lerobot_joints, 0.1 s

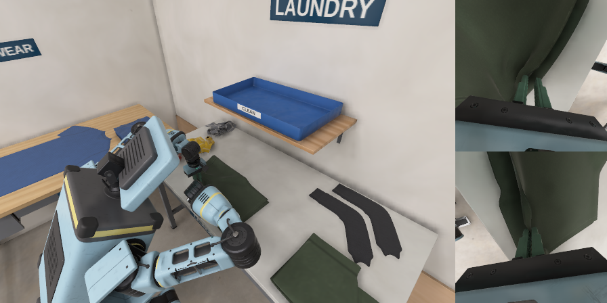R joints 144 35 -102 129 -103 82 10, 471 -116 40, 41 0 -91, 91 -8 41, 4. L joints 141 32 -101 104 100 -84 -20, 513 126 33, 4 0 -100, -100 1 -4, 14. Torso joints 275. Base. Camera 147 -691 860, 46 66 -59, 79 -61 -6
{"right_j1.pos": 143.6, "right_j2.pos": 35.2, "right_j3.pos": -101.5, "right_j4.pos": 128.6, "right_j5.pos": -102.9, "right_j6.pos": 81.5, "right_j7.pos": 9.6, "right_grip.pos": 4, "left_j1.pos": 140.6, "left_j2.pos": 32.1, "left_j3.pos": -101.0, "left_j4.pos": 104.2, "left_j5.pos": 100.1, "left_j6.pos": -83.7, "left_j7.pos": -20.2, "left_grip.pos": 13, "t1.pos": 275.1, "forward.pos": 0.0, "left.pos": 0.0, "turn_left.pos": 0.0}

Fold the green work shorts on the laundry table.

{"right_j1.pos": 143.1, "right_j2.pos": 35.4, "right_j3.pos": -102.6, "right_j4.pos": 131.7, "right_j5.pos": -106.9, "right_j6.pos": 81.7, "right_j7.pos": 12.5, "right_grip.pos": 0, "left_j1.pos": 141.0, "left_j2.pos": 32.8, "left_j3.pos": -101.9, "left_j4.pos": 107.1, "left_j5.pos": 100.9, "left_j6.pos": -83.0, "left_j7.pos": -18.2, "left_grip.pos": 13, "t1.pos": 276.2, "forward.pos": -0.1, "left.pos": -0.1, "turn_left.pos": 0.0}
